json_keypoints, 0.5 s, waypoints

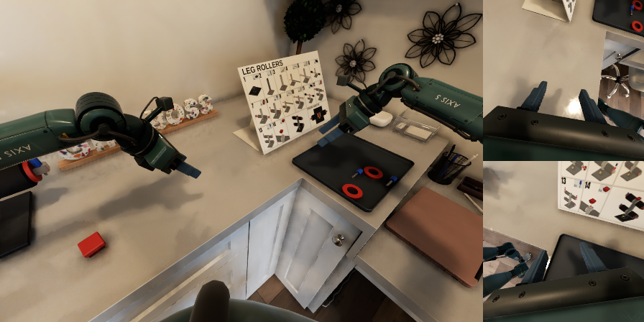R 579 -311 123, 26 50 -82, 89 -46 0, 62. L 491 78 123, 31 -48 -82, -84 -54 0, 62. Base. Head -7 40. Camera 114 -10 443, 76 -9 -64, -12 -99 0
{"right": {"points": [548.2, -371.8, 221.6, 543.1, -292.4, 122.9, 615.8, -330.1, 122.7]}, "left": {"points": [453.1, 135.9, 221.6, 456.3, 55.8, 123.3, 525.3, 100.6, 123.5]}, "base": [0.0, 0.0, 0.000], "head": [-0.120, 0.699]}

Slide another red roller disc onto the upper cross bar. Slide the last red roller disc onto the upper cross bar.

{"right": {"points": [548.1, -372.2, 221.4, 542.9, -292.7, 122.8, 615.6, -330.3, 122.6]}, "left": {"points": [452.8, 135.5, 221.9, 456.1, 55.5, 123.5, 525.2, 100.3, 123.8]}, "base": [33.6, -65.1, -0.198]}
